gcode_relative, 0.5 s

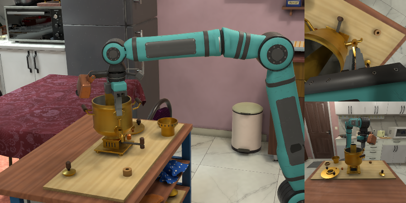R 738 -21 208, 0 1 -100, -30 95 1, 6. Camera 589 1464 722, 2 -95 -31, -100 -1 -3

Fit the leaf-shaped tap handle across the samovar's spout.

G91 G1 X-0.4 Y-0.8 Z-6.6 A0.1 B-0.5 C0.0 S0.4
